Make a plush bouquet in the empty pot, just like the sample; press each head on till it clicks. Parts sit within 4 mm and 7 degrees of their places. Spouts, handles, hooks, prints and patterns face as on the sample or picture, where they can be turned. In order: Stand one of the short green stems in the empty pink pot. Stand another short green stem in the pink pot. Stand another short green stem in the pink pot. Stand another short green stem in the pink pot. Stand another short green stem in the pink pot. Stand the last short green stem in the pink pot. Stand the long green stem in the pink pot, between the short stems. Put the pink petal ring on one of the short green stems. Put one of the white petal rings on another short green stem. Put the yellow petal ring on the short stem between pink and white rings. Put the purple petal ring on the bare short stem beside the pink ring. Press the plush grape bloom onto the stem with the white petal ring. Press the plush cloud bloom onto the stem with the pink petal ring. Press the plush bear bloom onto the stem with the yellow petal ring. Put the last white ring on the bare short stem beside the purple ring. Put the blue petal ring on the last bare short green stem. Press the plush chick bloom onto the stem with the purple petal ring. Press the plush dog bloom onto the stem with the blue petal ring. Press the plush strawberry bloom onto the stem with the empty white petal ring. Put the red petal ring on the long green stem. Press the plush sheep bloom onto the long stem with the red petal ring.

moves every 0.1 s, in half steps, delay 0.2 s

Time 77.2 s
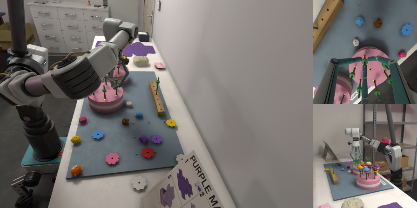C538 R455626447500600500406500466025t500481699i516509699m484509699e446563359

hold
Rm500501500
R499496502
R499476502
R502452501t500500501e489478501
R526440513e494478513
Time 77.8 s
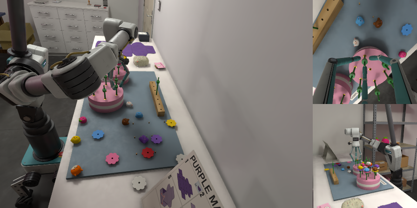C538 R455626447500600500406500466032t500478699i519511699m481511699e446563359

R558444527e503482531
R594462540
R616476548
R623482551
R625484552500500497500
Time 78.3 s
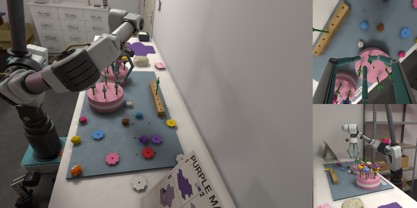C538 R465616451499600500406499466032t500478700i519511699m481511699e447559367

R625484552
R625486552
R625486552
R623492551
R604502543
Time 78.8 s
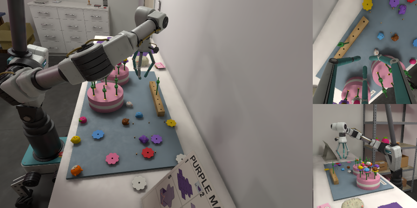C538 R492613461499600500406499465032t500478700i519511699m481511699e452561387

R579512533
R546512519
R521506509
R505502504
hold
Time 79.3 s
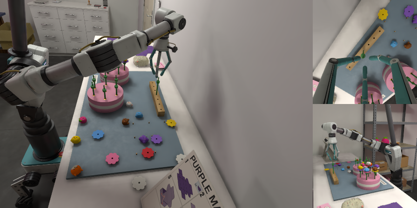C538 R510615468499600500406499466032t500478700i519511699m481511699e454565403

hold
hold
hold
R496512502
R497526503
R499544502
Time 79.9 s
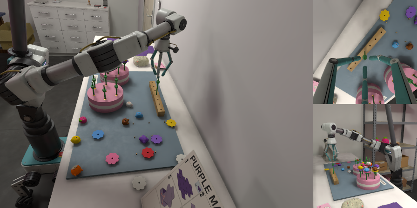C538 R511615469500600500406500466032t500478700i519511699m481511699e454565403

R499548502
R497544500
R497534500
hold
R496506502
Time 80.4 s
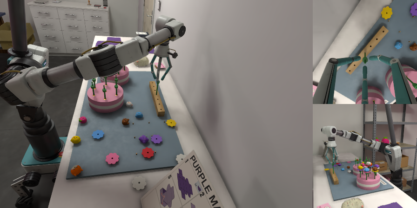C538 R511624469500600500406500466032t500478700i519511699m481511699e456569400

R496500502
hold
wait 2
Rt500506500i496497500m505497500
Ri492495500m508495500
Rt500506500i496498500m504497500
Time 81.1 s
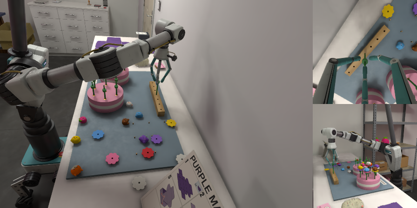C538 R511626469500600500406500466030t500479700i519511699m482511699e456570399

Rt500505500i496498500m504497500
Rt500505499i496498499m504498499
Rt500510496i488493495m513493495
Rt500516493i480488491m520489491
Ri480488491m520488491
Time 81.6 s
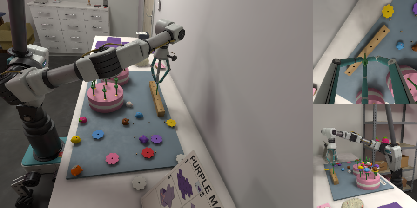C538 R511626469500600500406500466016t500486700i513508699m487507700e456570399

hold
Rt500514495
R496484502
R496462502
R487436500
R473416496e482458506
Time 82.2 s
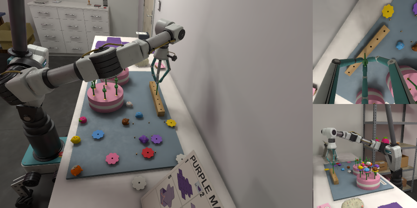C538 R511624469500600500406500466014t500488698i512507699m489507699e456569400

R443416487
R413434481
R386456475
R375472473
R371478472
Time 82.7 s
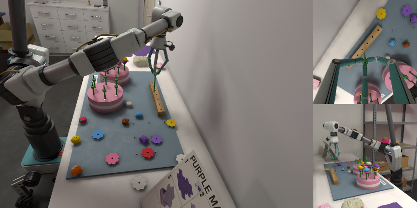C538 R499610466501600500406501466014t500488698i512507699m489507699e452560393

R368480472
R368480472
R371480472
R371480472e476480444
R371480472
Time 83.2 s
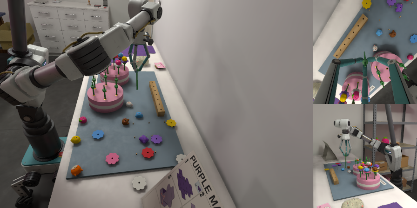C538 R475606461501600500406501466014t500488698i512507699m489507699e447555377

R369482474i479488491m520489491
R369486474
R385496476
R407506481
R438510488
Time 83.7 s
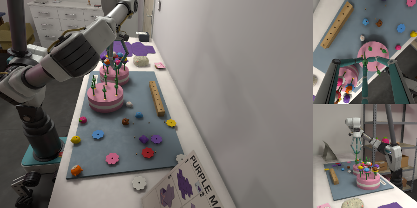C538 R449603455501600500406501466014t500488698i512507699m489507699e442551368

R467510494
hold
R494500501
Rt500513496
hold
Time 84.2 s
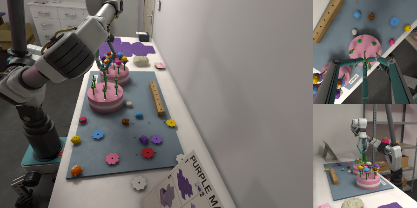C538 R438605452500600500406500466014t500488698i512507699m489507699e441551366

hold
hold
R496500502
R496504502
R494508501
R494512501
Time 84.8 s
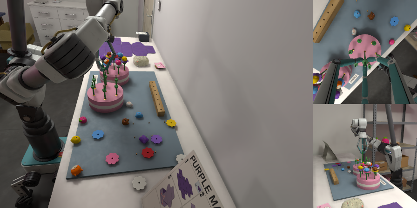C538 R438605452500600500406500465014t500487699i512507699m489507699e441551366

R494512501
R496514502e499504492
R496512502e501504493
R499512502
R499512502
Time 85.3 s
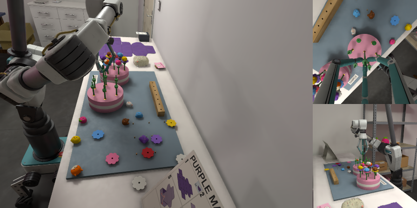C538 R438608452500600500406500466014t500487699i512507699m489507699e441551365

R499514502
R499514502
R497514503
R497512503
R497514503
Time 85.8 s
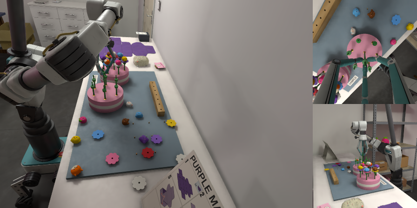C538 R438611452500600500406500466014t500487699i512507699m489507699e442553365

R497514503
R499514502
R499512502
R499512502
R497512503
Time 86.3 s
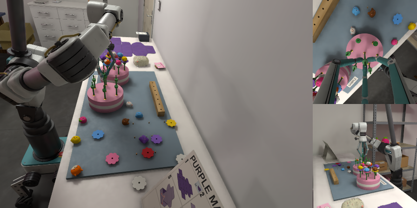C538 R438614452500600500406500465014t500487699i512507699m489507699e443554365

R497512503
R499512502
R499512502
R499514502
R497512503
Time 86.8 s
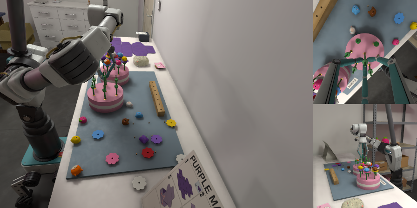C538 R438617452500600500406500466014t500487699i512507699m489507699e444555365

hold
hold
hold
Rt500511497i482490492m518491493
Rt500504498i492496497m507496497
Rt500499500i501500500m499500500
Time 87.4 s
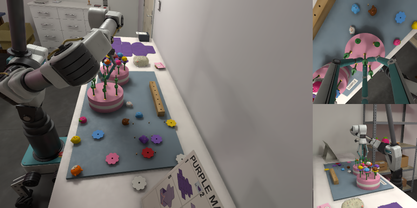C538 R438619453500600500406500466014t500487699i512507699m489507699e444556365

Ri501501500m499501500
Rt500499500i502501500m499501500
Rt500498500m499501500
Rt500495500i504502500m496502500
Rt500489500i509505500m491505500
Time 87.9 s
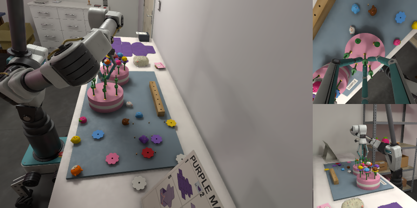C538 R438619453500600500406500466018t500485699i514508699m487508699e444556365

Rt500485500i513507500m487507500
Rt500483500i514508500m485508500
Rt500489501
hold
hold
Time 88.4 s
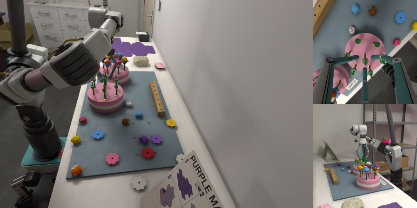C538 R438619453500600500406500466058t500464699i530517699m470517699e444556365

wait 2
R499476502
R498450499
R504432480
R512430450e472490449
R524462416
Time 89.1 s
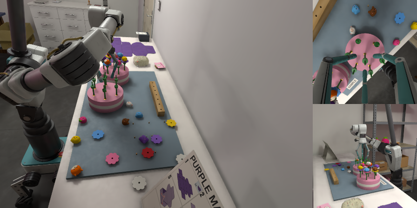C538 R439615452500600500406500466061t500463700i532518699m468518699e443554364

R530500390500502500500
R533536377
R534552376
R534556376e458572386
R536558377e452574391
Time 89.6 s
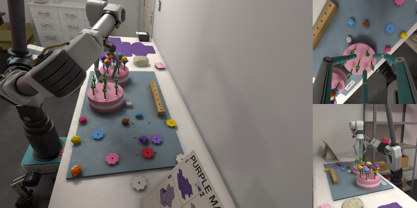C538 R444612433500600501406500466061t500463700i532518699m468518699e437561344

R536556377e444574395
R536558377e440576405
R534558376e434576410
R533558377e428570418
R534558376
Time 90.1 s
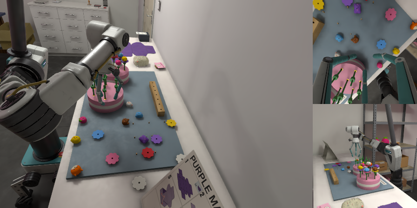C538 R452624407500600501406500466061t500463700i532518699m468518699e425577323

R534558376
R536556377
R536558377
R534558378
R533562380
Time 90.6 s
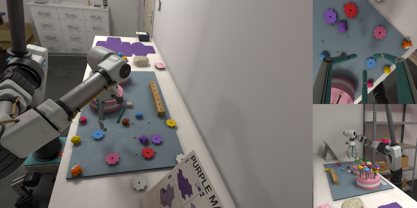C538 R460637381500600501406500466061t500463700i532518699m468518699e410590309

R528560399
R521556424
R511540455
hold
hold
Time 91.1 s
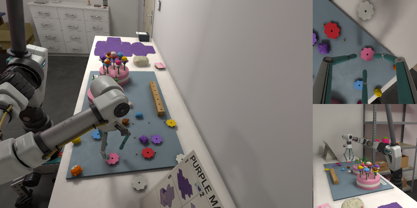C538 R466651358500600501406500466061t500463700i532518699m468518699e399599303

R499498502498502499500
hold
hold
hold
R497498503
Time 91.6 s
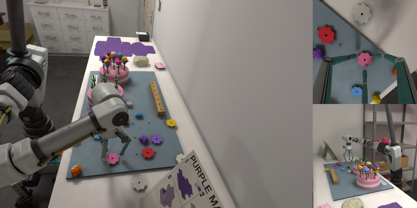C538 R466652357500600500406500467061t500463700i532518699m468518699e398599303

R497502503
R497508503
R499510502500498500500
R499512502
R497512500
R496512502
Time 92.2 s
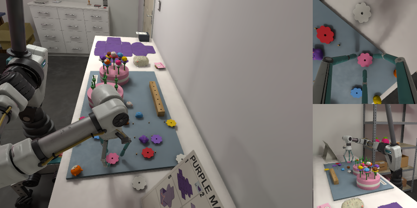C538 R466653357500600500406500466061t500463700i532518699m468518699e398599303

R496512502
R497512503
R499512502
R499510502
R497498500
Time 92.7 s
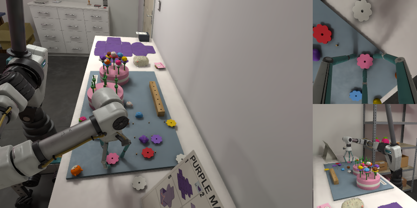C538 R466656357500600500406500466060t500463700i532518699m468518699e397600303

Rt500499500i501500501
Rm500501501
hold
Ri501501501
R499498502
hold
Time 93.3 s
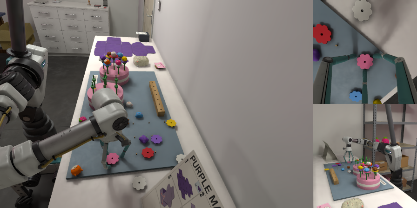C538 R466656357500600500406500466061t500463700i532518700m468519700e397600303

hold
R497496500
hold
Ri502501500
hold
R497496503
Ri499500500
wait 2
Rt500501500i499499500m501499500
Rt500505500i495497500m505497500
hold
Rt500501500i499499500m501499500
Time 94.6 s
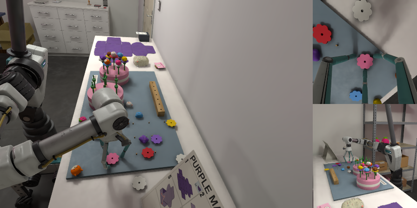C538 R466656357500600500406500466061t500463700i532519700m468519700e397600303

Rt500502499i498498499m502498499
hold
Ri497498500m503498500
Rt500501500i498499500m502499500
hold
hold
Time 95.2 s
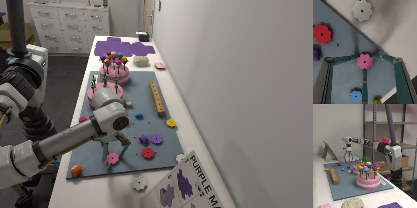C538 R466656357500600500406500466050t500468699i527515700m473515700e397600303

R499496502
R499486502
R499472502
R495446509
R494422521500496500500
R491408549500492500500
R487406580498488499500
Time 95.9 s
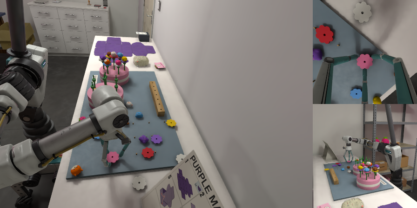C538 R466651358500600500406500466050t500468699i527515700m473515700e399598304

R484418608497486500500
R479434627499484502500e577450545
R477446636499482502500e579446549
R477452639502480501500
R477456639500478500500
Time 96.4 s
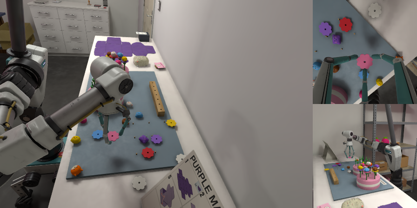C538 R464634376500600499409500458050t500468699i527515700m473515700e414589312

R479456640502478501500
R478456642501478498500e575446582
R476456640503478500500
R477454639501478498500
R477456639502478501500
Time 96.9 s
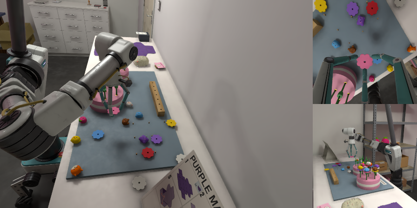C538 R459625408500600499418500443050t500468699i527515700m473515700e431577328

R479456640500478500500
R476456640502478501500e553454613
R476456640500480500500e543450618
R477456639501484498500
R479466637501486498500
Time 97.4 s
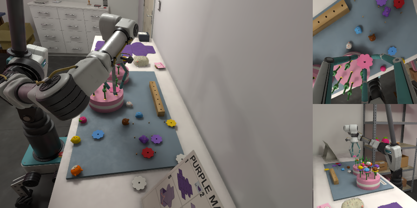C538 R456617434500600499427499432050t500468699i527515700m473515700e444566353

R478476632503490500500
R481498606
R486520574500496500500
R493526541
R496518517
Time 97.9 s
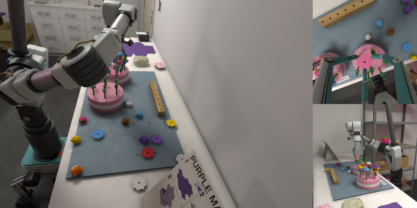C538 R452612460500600499433500426050t500468699i527515700m473515700e450560375

R498506506503500500500
hold
hold
hold
hold
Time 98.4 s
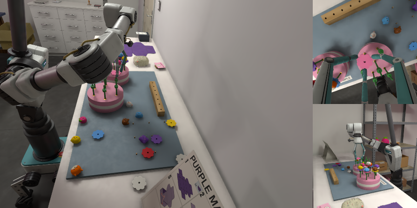C538 R452615464500600500433500425050t500468699i527515700m473515700e451561377

R496500502
R494504501
R494510501
R496518502
R497528503e504510495
R497534503
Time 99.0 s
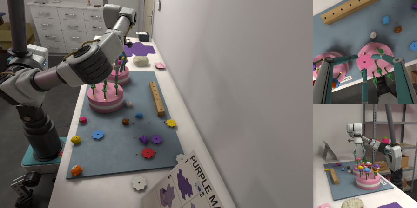C538 R451617463500600500433500425050t500468699i527515700m473515700e451562376

R499530502
R497520500
R499510502
hold
hold
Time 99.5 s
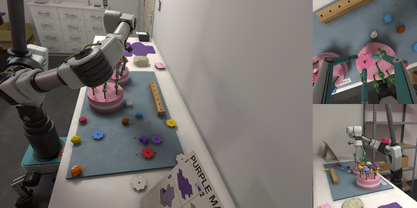C538 R452623463500600500433500425050t500468699i527515700m473515699e452563376

Ri499499500m501499500
Ri499500500m500499500
Rt500499500i501500500m499500500
Rt500498500i501501500m499501500
Rt500497500i502501500m498502500
Rt500497500i503502500m497502500
Rt500497500i504503500m496503500
Rm497502500
hold
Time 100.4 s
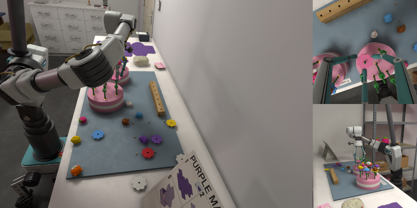C538 R452623464500600500433500425056t500465699i530517700m470517700e452563376

hold
R497494500
R497474500
R501448496
R519430477
R541430453498502499500
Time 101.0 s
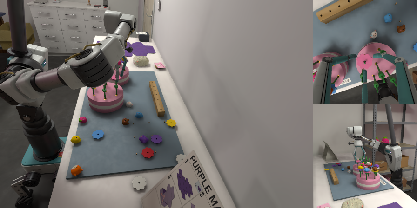C538 R452621463500600500433500426061t500463699i532519700m468518700e451562376

R565458426
R578492411
R584524403500502500500
R585536402e489540419
R584540403500504500500
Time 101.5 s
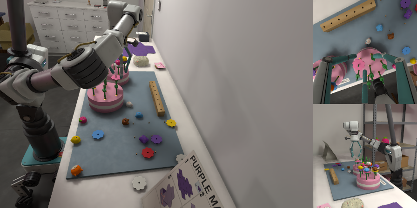C538 R464613449500600500433500426061t500463699i532519700m468518700e449564365

R582540402
R584544403498504499500
R585542402
R584542403498504499500
R584540403
